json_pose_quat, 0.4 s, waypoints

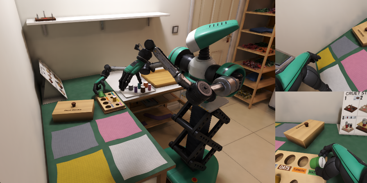R 547 -576 60, 7 59 -81, 97 -22 -7, 36, tips 15 24 124, 23 73 125, 6 75 125, -9 40 62, -21 40 56. L 566 -4 375, 0 1 -100, -100 0 0, 96, tips 15 12 123, 21 -106 124, 4 -106 125, -13 -107 122, -28 -104 102. Base. Camera 992 795 815, -45 -76 -47, -86 50 0
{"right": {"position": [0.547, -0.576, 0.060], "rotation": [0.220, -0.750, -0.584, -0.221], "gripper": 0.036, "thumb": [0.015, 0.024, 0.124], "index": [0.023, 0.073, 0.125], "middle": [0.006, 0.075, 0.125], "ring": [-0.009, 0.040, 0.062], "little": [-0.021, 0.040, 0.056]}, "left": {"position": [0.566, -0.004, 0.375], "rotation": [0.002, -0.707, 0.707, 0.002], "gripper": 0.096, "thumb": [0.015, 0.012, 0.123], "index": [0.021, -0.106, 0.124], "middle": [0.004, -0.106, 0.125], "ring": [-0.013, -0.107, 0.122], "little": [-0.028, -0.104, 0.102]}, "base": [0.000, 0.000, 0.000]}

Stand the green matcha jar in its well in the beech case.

{"right": {"position": [0.547, -0.576, 0.064], "rotation": [0.218, -0.748, -0.587, -0.218], "gripper": 0.021, "thumb": [0.015, 0.034, 0.122], "index": [0.023, 0.069, 0.125], "middle": [0.006, 0.069, 0.124], "ring": [-0.009, 0.040, 0.059], "little": [-0.021, 0.041, 0.052]}, "left": {"position": [0.565, -0.004, 0.376], "rotation": [0.000, -0.707, 0.707, 0.000]}}
